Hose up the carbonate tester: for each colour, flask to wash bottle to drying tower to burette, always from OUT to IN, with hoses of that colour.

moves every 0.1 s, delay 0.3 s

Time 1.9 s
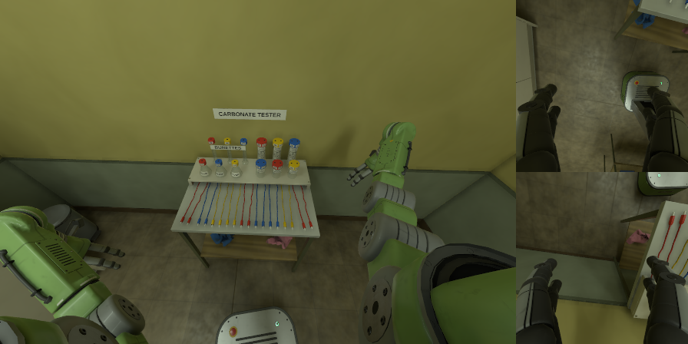C547 R623651377500600500401500487126t518426647i518574647m482574647r482426647e584599311 L365651287500600500599500514126t518574647i518426647m482426647r482574647e425612246

R499499498 L500500499
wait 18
B504498497
B513493488
B526487476
B537481466
B543477461
B545476460
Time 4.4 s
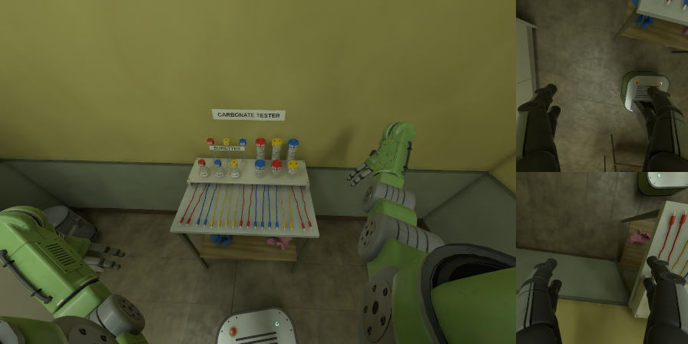C547 R623650378500600500401500487126t518426647i518574647m482574647r482426647e587599315 L366651289500600501599500514126t518574647i518426647m482426647r482574647e427612251

B541478463
B533482469
R499494493 B521488480
B509495491
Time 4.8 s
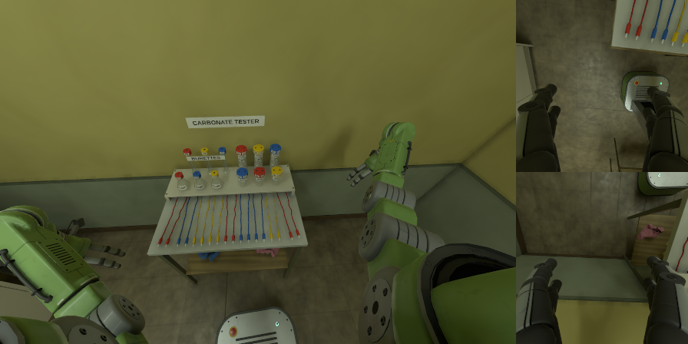C547 R623652377500600499401500487126t518426647i518574647m482574647r482426647e586599311 L365651287500600499599500514126t518574647i518426647m482426647r482574647e426612247

hold
hold
hold
hold
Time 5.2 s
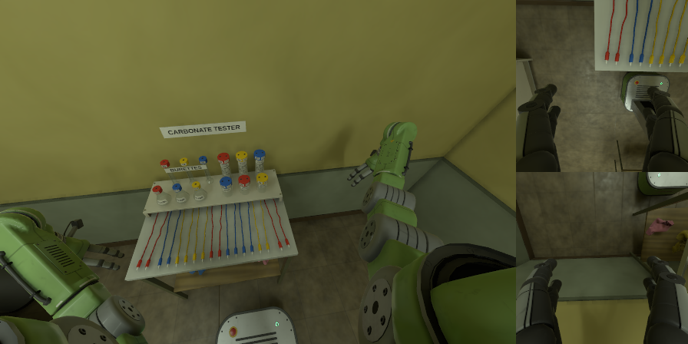C547 R622652376499600500401499487126t518426647i518574647m482574647r482426647e583600309 L364651286500600500599501514126t518574647i518426647m482426647r482574647e424612243

hold
hold
hold
hold
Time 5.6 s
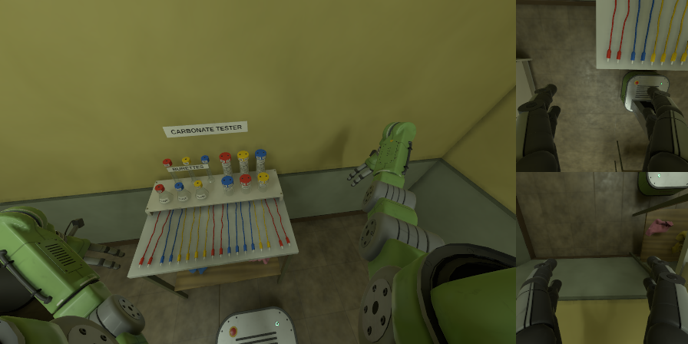C547 R623651378500600500401500487126t518426647i518574647m482574647r482426647e585599312 L365651288500600500599500514126t518574647i518426647m482426647r482574647e426612246

hold
L499500499500501500500t500499500i500501500m500501500r500499500
R496501498500497500500t500506500i500494500m500494500r500506500 L499502502500505500500t500494500i500506500m500506500r500494500
R492503497500493500500t500512500i500489500m500489500r500511500 L499505505500511500500t500488500i500512500m500512500r500488500e497505504
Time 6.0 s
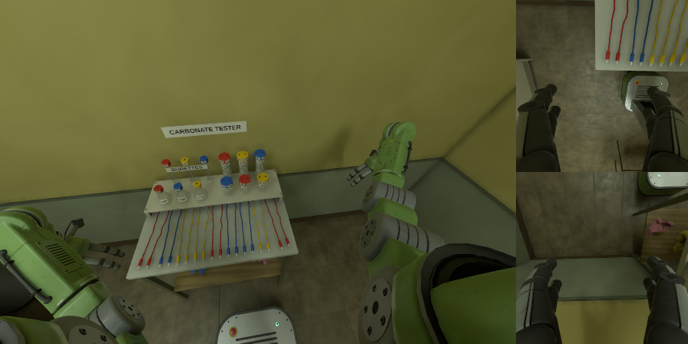C547 R623651377500600500401500487126t518426647i518574647m482574647r482426647e584599311 L365651287500600500599500514126t518574647i518426647m482426647r482574647e425612246

R486506494500487500500t500511500i500489500m500489500r500511500 L499509510500521500500t500489500i500512500m500512500r500488500e495508506
R480508491500481500500t500509499i500489499m500489499r500511499 L497512514500531500500t500491500i500511500m500511500r500489500
R473512487500475500500t500506500i500489500m500489500r500511500 L496517519500541500500t500494500i500511500m500511500r500489500
R469514485500470500500t500505500i500489500m500489500r500511500 L496521523500549500500t500495500i500511500m500511500r500489500
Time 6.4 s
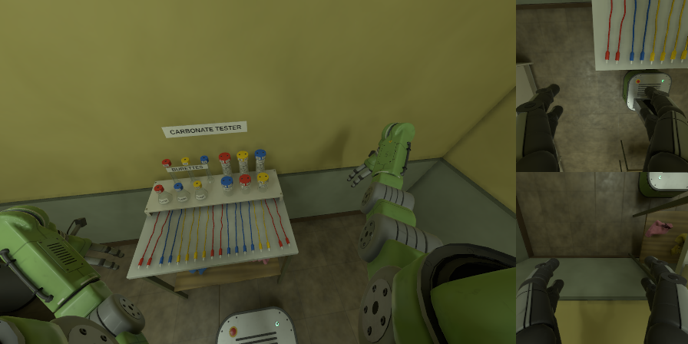C547 R621652377500600500402500480115t518435647i518565647m482565647r482435647e582603310 L365652289500600500600500503114t518565647i518435647m482435647r482565647e424614247

R466515485500467500500t500506500i500488500m500488500r500512500 L496522526501554500500t500495500i500511500m500511500r500489500
R466516485500466500500t500507500i500489498m500489498r500511498 L496522526501555500500t500493500i500511498m500511498r500489498
R465517484499466500500t500508500i500489494m500489494r500511494 L496522526501556500500t500492499i500511493m500511493r500489493
R466516484499466501500t500508500i500488488m500488488r500512488 L496522526501556500500t500491500i500512488m500512488r500488488
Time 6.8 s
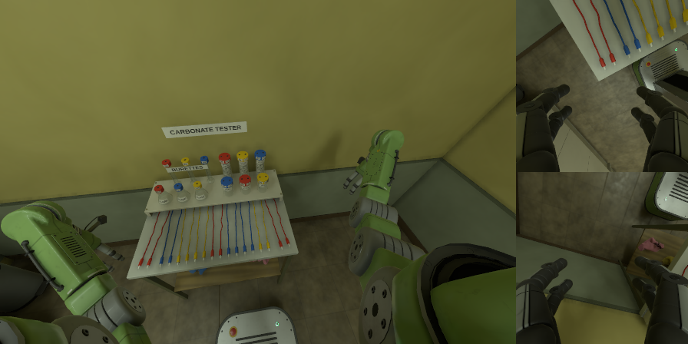C547 R610658372500600500416500445094t518443647i518553647m482553647r482447647e575616304 L364660298500600499583500444093t518557647i518448647m482448647r482552647e421616252

R465516484499466501500t500508498i500487486m500487486r500513486 L496522527501556500500t500491498i500512486m500512486r500488486
R466516485500466500500t500509494i500489489m500489489r500511489 L496522527501556500500t500491494i500511490m500511490r500489490
R465517485500466500500t500509491i500497495m500497495r500503495 L496522526501556500500t500491491i500504495m500504495r500496495
R463516484500466501500t500510488i500498498m500498498r500503498 L498522526501556500500t500491488i500503498m500503498r500497498
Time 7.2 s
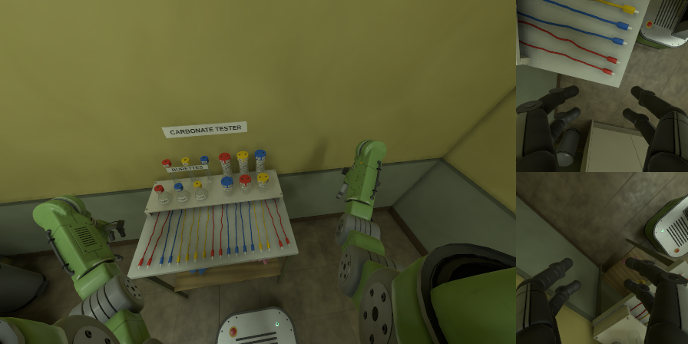C547 R596665366500600500452500412068t518453647i518537639m482537639r482463638e566626297 L362670309500600500517500401068t518547647i518463638m482463638r482537638e418616258

R461516482499466501500t500511489i500498500m500498500r500502500 L505520525501556501500t500489489i500503499m500503499r500497499
R460516482500466500500t500509493i500497500m500497500r500503500 L515518522501556501500t500491494i500501500m500501500r500499500
R458516481500465500500t500509500i500487495m500487495r500512495 L532514517501556501500t500492501i500513495m500513495r500487495
R457515480500466501500t500494504i500499500m500499500r500501500 L548510513501556500500t500506504i500501500m500501500r500499500
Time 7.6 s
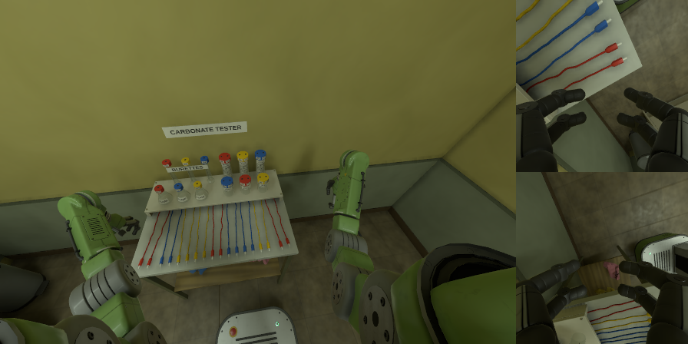C547 R581672360500600500499500400048t518465636i518530631m482530631r482471631e558633288 L361679321501600499441500419048t518534636i518471631m482471631r482529631e414615266

R457515480499466501500t500498499 L566506509500556500500t500502499
R456516480500466501500t500504496i500500501m500500501r500501501 L580503506500556500500t500495495i500500501m500500501r500500501
R456516481500466501500t500504497i500503501m500503501r500497501 L587501504500556500500t500480489i500518491m500518491r500482491
R456515481500467501500t500502499e492506489 L588501503500555499500t500499498i500503499m500503499r500497499e535491482
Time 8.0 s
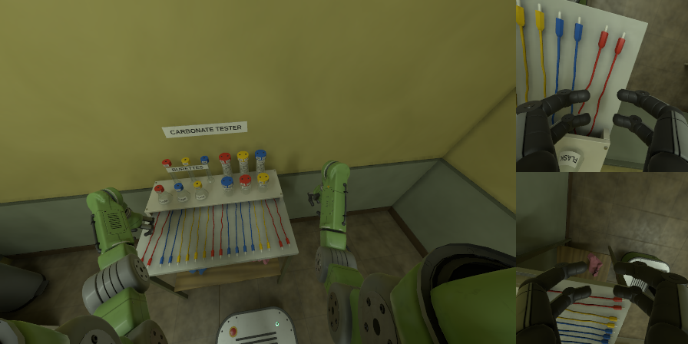C547 R563679352500600500546500411037t518470634i518523629m482523629r482477629e550639278 L376685328500600500401500486037t518530635i518477629m482477629r482523629e424617265

R457515481500466500500e489511483 L590501503500556499500t500504501i500494502m500494502r500506502e531493484
R459516482500466500500i500501500m500501500e490509482 L590501503500555499500t500509504e527503487
R466517484500466501500 L589502503500555499500i500492503m500492503r500508503
R473516489500467501500 L589500503500556499500
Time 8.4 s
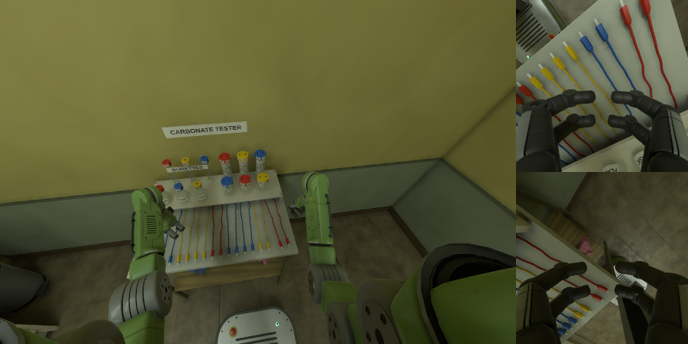C547 R544686345500600500583500444037t518473631i518526631m482526631r482474630e544643269 L411686330499600500421499562021t518521628i518484626m482484626r482516626e439616257

R483518492500469501500 L588501503499556499500
R490516495500472501500 L586501503499555499500
R497513498500478501500 L574504503500555498500
R499509499500484500500 L560506503500555498500
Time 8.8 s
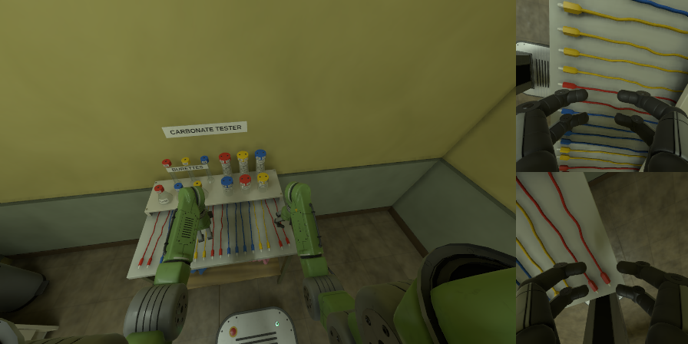C547 R531692339500600500599500490038t518473631i518527630m482527630r482473631e542645264 L448686332499600500490500599037t518527631i518474631m482474631r482526631e449617255

R500505499500490500500 L542509501500555498500e514496512
L527511501500554499500e510496509
R500500499501499500500 L512512500500547499500e505497506
L503511500500538499500
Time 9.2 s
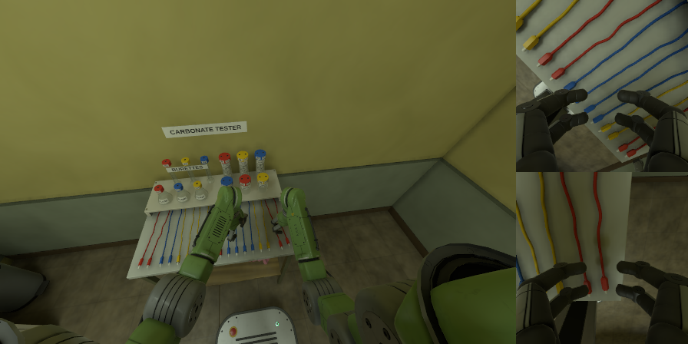C547 R529697338500600499598500519038t518473631i518527630m482527630r482473631e541645263 L476688333499600500564501577038t518527631i518473631m482473631r482527631e456616260

L500507500501526499500
L499504499501516499500
L500502499500508499500
L500500499500503500500
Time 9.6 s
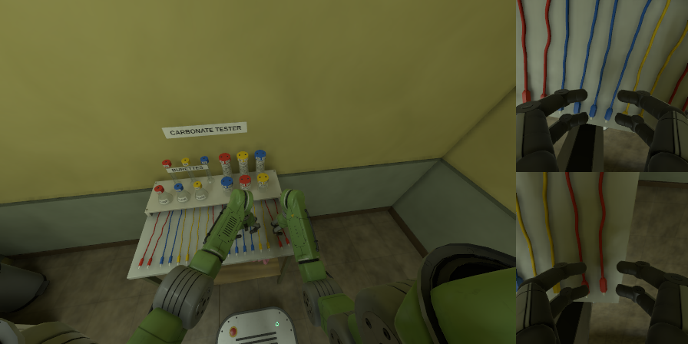C547 R530699338500600500598500522038t518473631i518527630m482527630r482473631e542645262 L481694333500600499597501525038t518527631i518473631m482473631r482527631e457616262

hold
L499500499
hold
hold
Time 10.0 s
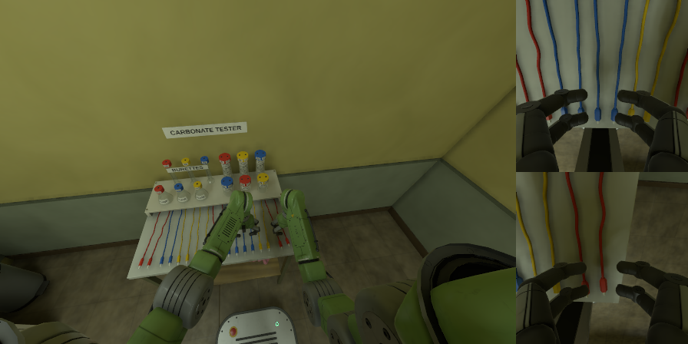C547 R530699338500600500598500521038t518473631i518527630m482527630r482473631e542645262 L481695333500600500599500514038t518527631i518473631m482473631r482527631e457616262

L500499499
hold
hold
R500498499 L500498498
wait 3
R499503498500499500500t500506500i500495500m500495500r500506500
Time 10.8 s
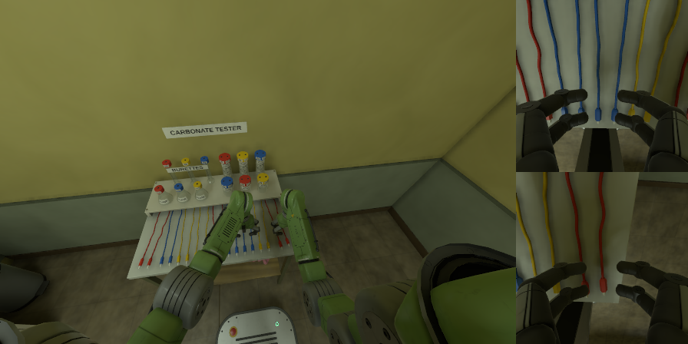C547 R530698338500600500598500521038t518473631i518527630m482527630r482473631e542645262 L481695333500600500599500514038t518527631i518473631m482473631r482527631e457616261

R499508498i500490500m500490500r500510500
R500514498500498500500i500495500m500495500r500505500
R500517499500497501500t500502500i500495500m500495500r500505500
R500518499500497500500t500501500i500497500m500497500r500503500
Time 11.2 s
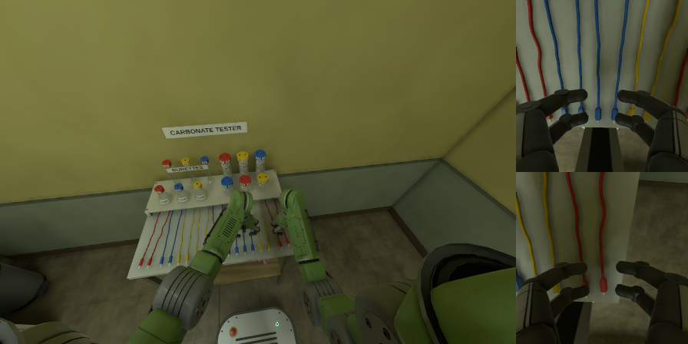C547 R530700338500600500598500522030t518477631i518523631m482523631r482477631e542645262 L481695333500600500599500514038t518527631i518473631m482473631r482527631e457616262

R500517499500498500500t500502500
R500514498t500503500
R500510498t500501500i500497499m500497499r500504499
R500504499t500506497i500489495m500489495r500512495
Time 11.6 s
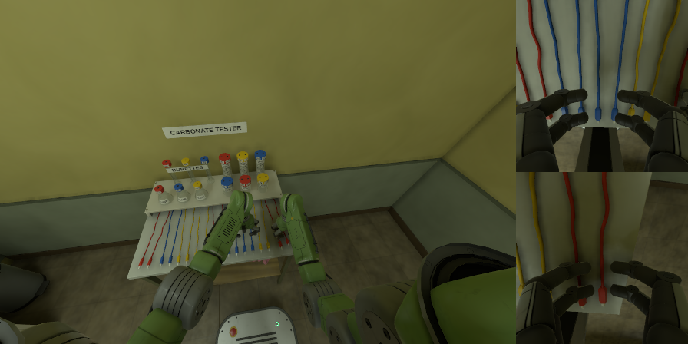C547 R530707338500600499597500526022t518480631i518518631m482518631r482482631e542646262 L481695333500600500599500514038t518527631i518473631m482473631r482527631e457616262

R500502499t500501499i500498499m500498499r500502499
Rt500505498i500494497m500494497r500506497
Rt500506498i500493497m500493497r500507497 L500500500
Rt500504499i500495498m500495498r500505498
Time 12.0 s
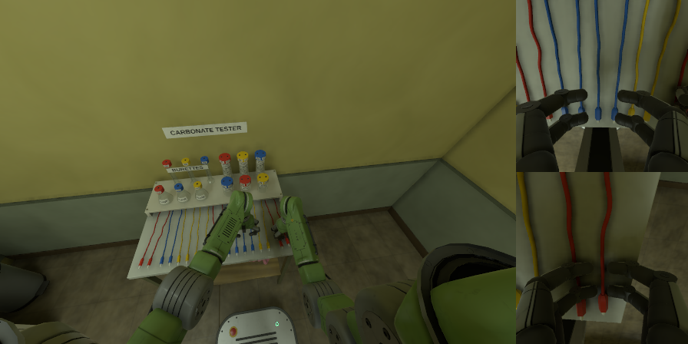C547 R530710338499600499597501526011t518484629i518511628m482511628r482489628e542646262 L481695333500600500599500514038t518527631i518473631m482473631r482527631e457616262

Rt500504500i500496500m500496500r500504500
Ri500498501m500496500r500504500
Rt500503500i500497500m500495499r500505499
Rt500503499i500497499m500494498r500506498
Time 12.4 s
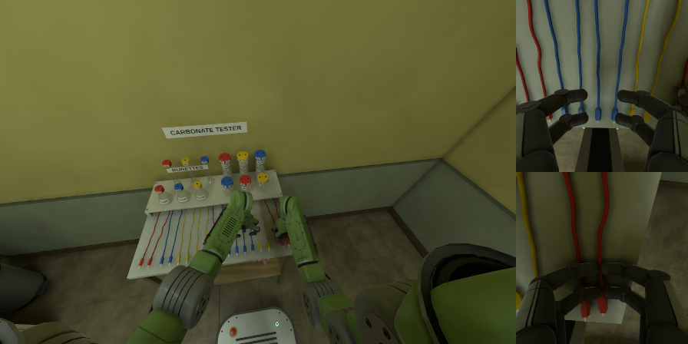C547 R530710338499600499597501526003t518488628i518507626m482509627r482491627e542646262 L481695333500600500599500514038t518527631i518473631m482473631r482527631e457616262

Rt500504499i500496499r500507498
Rm500494498
Rt500504499
Ri500495498m500493497r500508497
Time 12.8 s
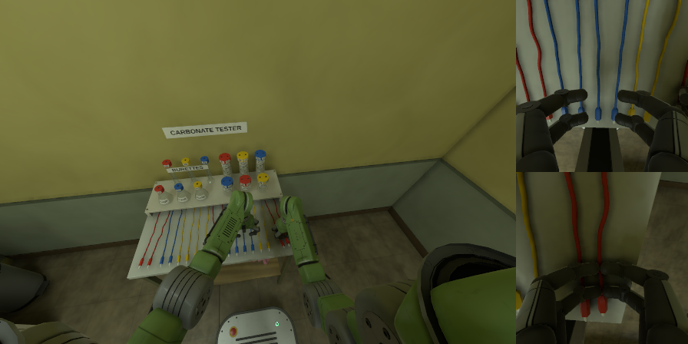C547 R530710338499600499597501526000t518490629i518506627m482508628r482491628e542646262 L481695333500600500599500514038t518527631i518473631m482473631r482527631e457616262

R501499499t500504498
R501495499t500505498
R503486501i500494498m500492497
R507477504r500508496 L503499499
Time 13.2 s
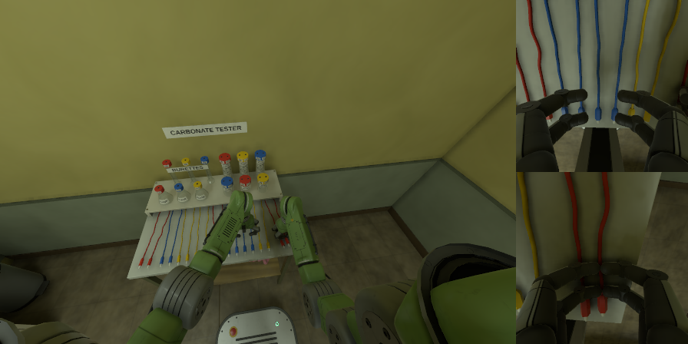C547 R530710338499600499597501526000t518490630i518506628m482508629r482492629e542646262 L481695334500600500599500514038t518527631i518473631m482473631r482527631e457616262

R519473511500502500500i500494498m500493497r500507497 L515501499500499500500
R532474519500504500500t500503498i500497499m500495498r500506498 L529502500
R545476528500505500500m500496498r500505498 L547505501500498500500
R553478533500505499500 L561506502500497500500e528505518
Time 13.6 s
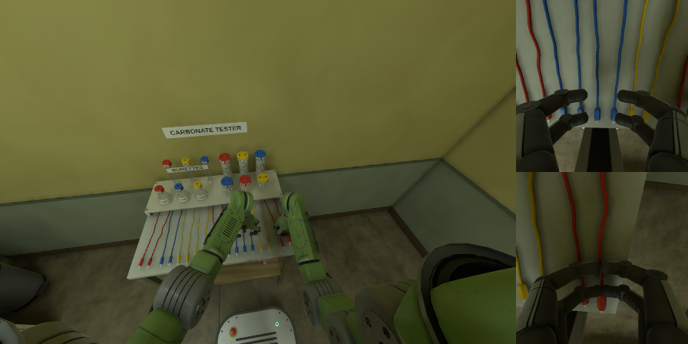C547 R533702340499600500597501525000t518490631i518506629m482508630r482491630e542645264 L484695333500600500599500515038t518527631i518473631m482473631r482527631e458616262

R554479533500505499500 L567506502500496499500
R549482529500505500500 L565505501500497499500
R534485521m500495497r500506497 L552502501501498499500
R518492510500502499500i500496498m500494497 L534502499501498499500
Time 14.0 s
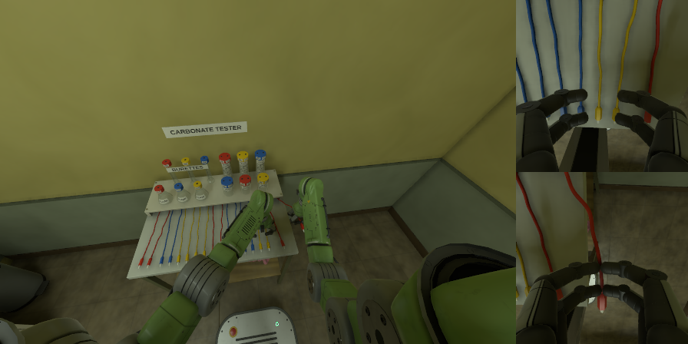C547 R553691352499600499598501518000t518490631i518506629m482508631r482492631e547640276 L506696334499600499598501519038t518527631i518473631m482473631r482527631e469616269

R506495503t500504498e502496506 L517501499e510504505
R501497500r500507497 L506500499
hold
R500499500i500495498
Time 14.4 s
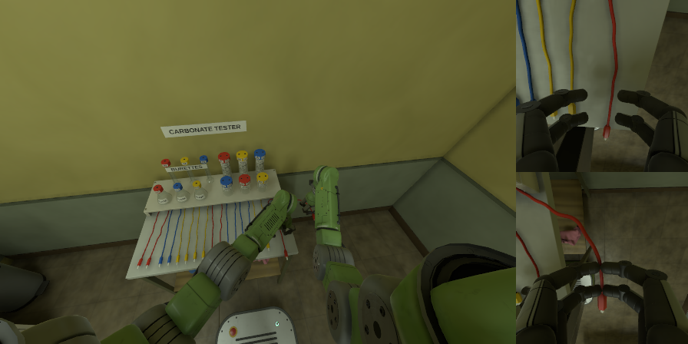C547 R563688358499600499599501514000t518490631i518506629m482508631r482492631e550636283 L522697334500600500598500521038t518527631i518473631m482473631r482527631e478615274

Rm500493496r500507496
Rt500504497
Rt500505497i500494497r500508496
hold
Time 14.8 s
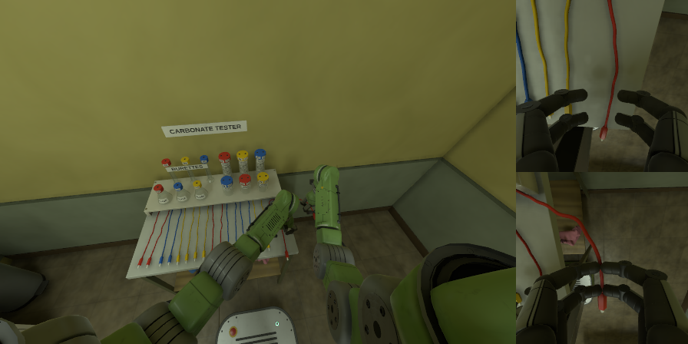C547 R564687359500600499599500514000t518491631i518506630m482508631r482492631e551636284 L523697335500600500598500521038t518527631i518473631m482473631r482527631e478615274

R498498498m500492496 L498499498
hold
hold
Rr500509495 L499499499
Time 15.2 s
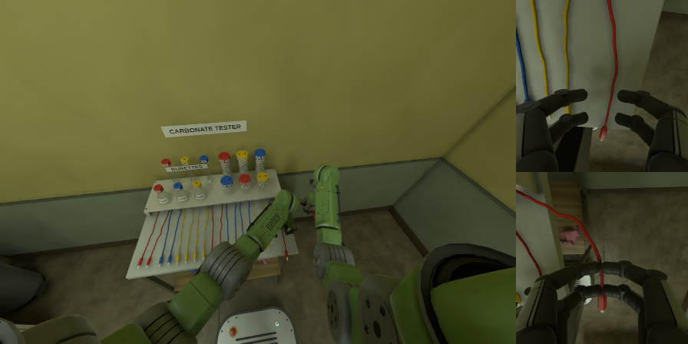C547 R563687359500600499599500514000t518491631i518506630m482508631r482492631e551636284 L523697335500600500598500521038t518527631i518473631m482473631r482527631e478615274

Ri500493496
Rt500506496m500491495
L500499496500501500500
L502499492500502500500
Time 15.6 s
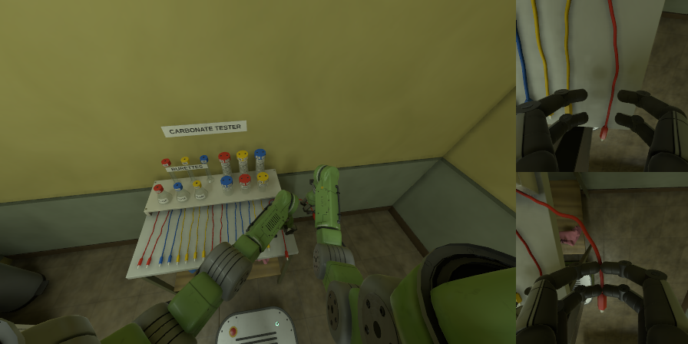C547 R563687359500600499599500514000t518491631i518506630m482508631r482492631e551636283 L523697335500600500598500521038t518527631i518473631m482473631r482527631e478615274

L506499485500505500500
L510499477500508500500
Rt500504498i500495498m500494497r500506497 L511499473500509500500
Rt500503498i500497498m500495497r500505497 L511499476500507500500
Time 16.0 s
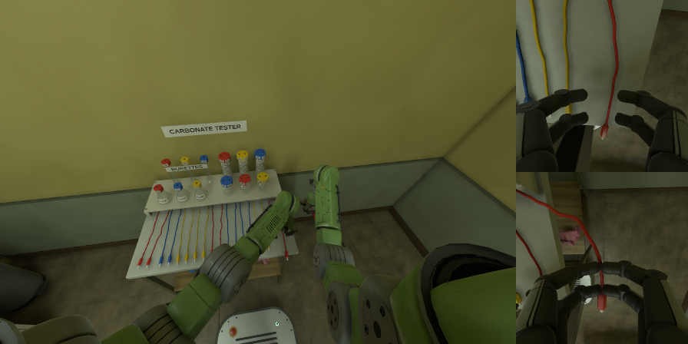C547 R563687359500600499599500514000t518491631i518506630m482508631r482492631e551636283 L524697332500600500598500518038t518527631i518473631m482473631r482527631e478616272

L507499484500505500500
Ri500496498 L503499492
Rr500506497 L500500497500501500500
hold
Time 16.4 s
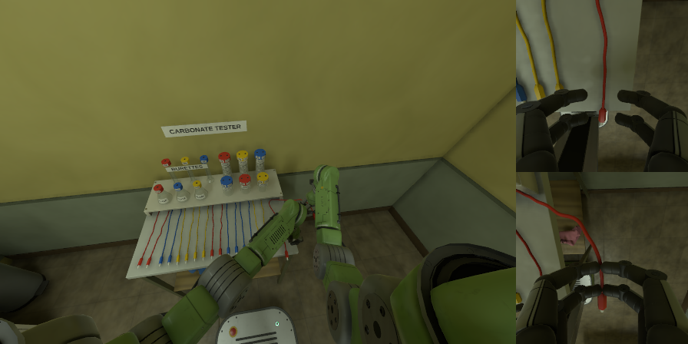C547 R563687359500600499599500514000t518491631i518507630m482508631r482492631e551636284 L528697323500600500600500507038t518527631i518473631m482473631r482527631e478618266

Rm500494497
Rt500504498
hold
Ri500495498r500507497
Rt500504497r500507496
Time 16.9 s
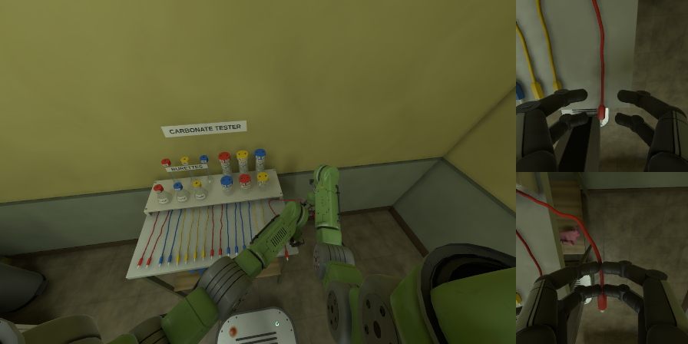C547 R563687359500600499599500514000t518491631i518507630m482508631r482492631e551636284 L529697322500600500600500507038t518527631i518473631m482473631r482527631e478618266

Rm500493496 L499501499t500493500i500505500m500505500r500495500
Ri500494497 L500504499
Rr500508496 L500508499i500505500m500505500r500495500
L499513499i500505500m500505500r500495500
Rt500505497m500492496 L499517500t500499500i500505500m500505500r500495500
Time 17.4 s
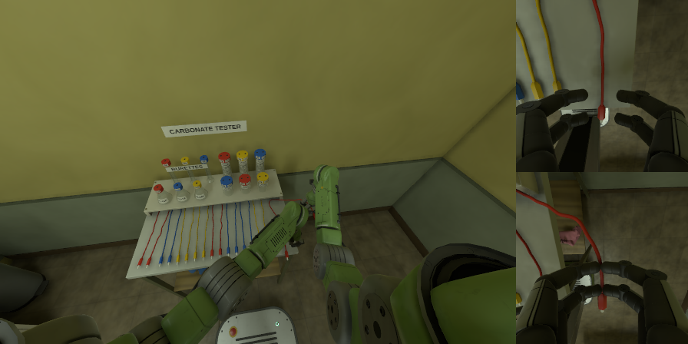C547 R563687359500600499599500514000t518491631i518507630m482508631r482492631e551636284 L529698322500600500600500507030t518522631i518476631m482476631r482524631e478618266

L499518499500499500500t500499500i500505500m500505500r500495500
L500515499t500498500i500505500m500505500r500495500
Rr500508495 L499511499t500497500i500505500m500505500r500495500
L499506499t500496500i500505500m500505500r500495500
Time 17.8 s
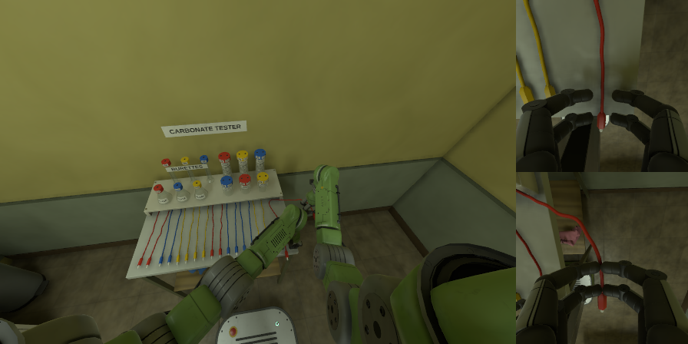C547 R563687359500600499599500514000t518491631i518507630m482508631r482492631e551636284 L529705322500600500600500507022t518520631i518482631m482482631r482518631e479620267

L499503499t500496500i500505500m500505500r500495500
Lt500496500i500505500m500505500r500495500
Lt500496500i500505500m500505500r500495500
Lt500496500i500505500m500505500r500495500
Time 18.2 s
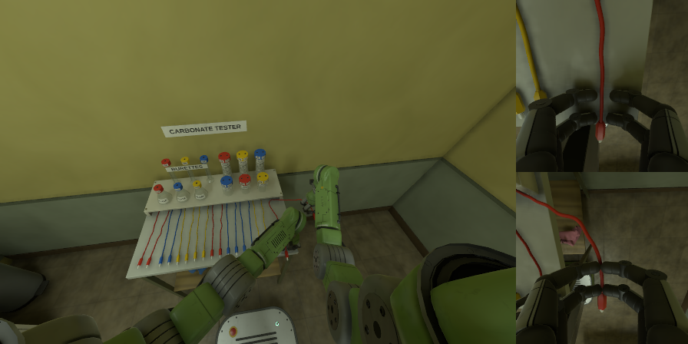C547 R563687359500600499599500514000t518491632i518507630m482508631r482492631e551636284 L529708323500600500600500507012t518516630i518488630m482488630r482512630e480621268

Lt500496500i500505500m500505500r500495500
L498500498t500496500i500505500m500505500r500495500
L498499498t500496500i500505500m500505500r500499500
L498492498t500495499i500506499m500501499
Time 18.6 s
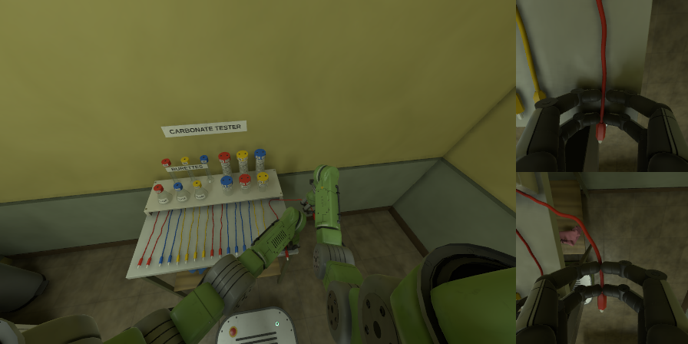C547 R563687359500600499599500514000t518491632i518507630m482508631r482492631e551636284 L529708323500600500600500507002t518511631i518493631m482491631r482509631e480621268

L498482499t500497499i500502499
R498498499501501500500 L498469505501500500500t500497498i500505497m500505497r500494497
R497496500503501500500 L495459513502499500500t500495496i500508494m500509495r500491495
R494492504507503500500 L488456523507497500500t500493495i500511493m500512494r500489494
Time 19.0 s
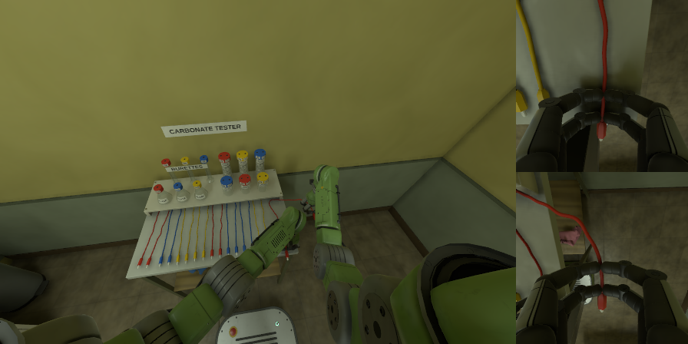C547 R563687359500600499599500514000t518491632i518507630m482508631r482492631e551636283 L528704322500600500600500507000t518510632i518494633m482491632r482510632e479620267

R490486508513506501500 L477460533513495501500
R485481512520509500500 L468465541519493502500
R481478515524511499500i500493496m500492495 L463469545523491503500
R480476517526512499500t500505496r500509495 L461473545525489504500
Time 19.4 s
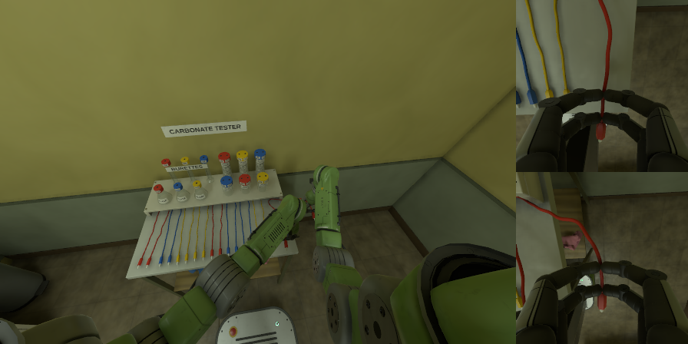C547 R561685361499600509600500510000t518491632i518507630m482508631r482492631e550638280 L524688332500600510599499511000t518509631i518494632m482492631r482508631e475616266

R479475518527512498500t500506496i500492496m500491495 L460473547527489505500
R479476518526511497500i500491495m500490494r500510494 L460474547526489506500
R477477518525510496500 L459474545525489506500
R472476517523506496500 L455475538523490506500
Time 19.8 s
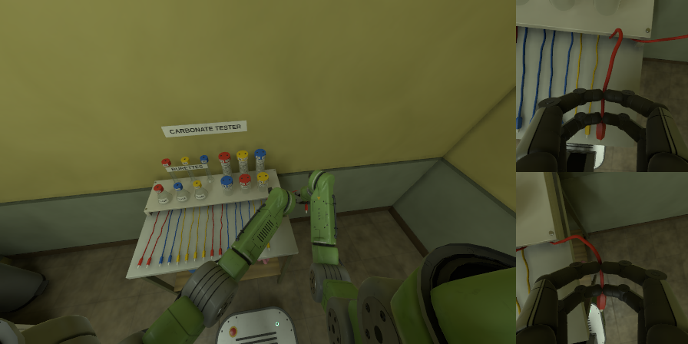C547 R554675370506590543600497493000t518491632i518506630m482508631r482492631e546643270 L508676352491590542597498525000t518509631i518494632m482493631r482508631e469619263

R464476515519501496500 L448475529519492506500e485504493
R456476513515496497500 L442476519515493505500
R451476512513492498500i500493496m500491495r500509495 L438476514513494505500
R449476512512491498500i500492496r500510495 L436478511512495505500
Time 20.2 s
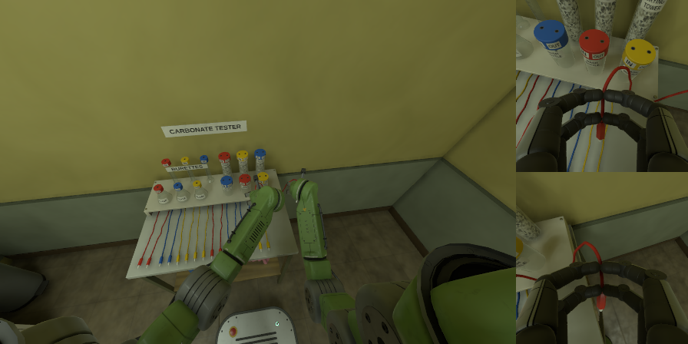C547 R542665377515572568598496483000t518491632i518506630m482508631r482492631e542646262 L489665369477572565593496537000t518509631i518494632m482493631r482508631e464622261

R450477512511491498500i500491495m500490494r500511494 L436477510511495505500
R450477512511490499500i500493496m500491495r500509495 L436477510511494505500
R450477512512490500500t500504497i500495497m500494496r500507496 L436476511511494505500
R451477513512490500500i500494497m500493496 L436477511510494505500
